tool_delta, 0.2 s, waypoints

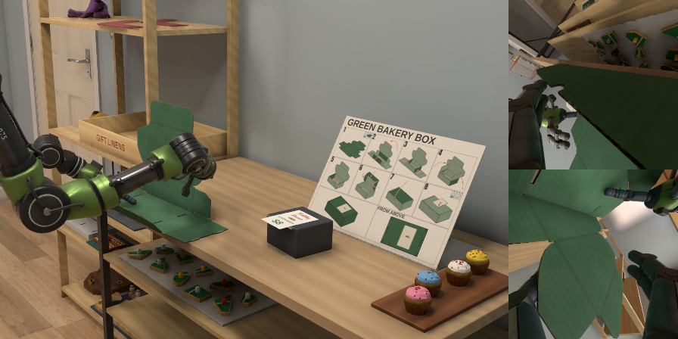R -185 474 1640, -43 27 86, -85 -44 -29, 111, tips 0 -71 143, 12 58 147, -12 58 146. L -342 568 1641, 85 46 -26, 6 40 91, 126, tips 0 76 145, 12 -74 147, -12 -74 147. Base. Camera 614, 0 28 96, 100 -1 0

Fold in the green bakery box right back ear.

R483458517499499516496t500505501i500500500m500500500 L511506498511524504500t500514493i500499501m500500500 B500500500
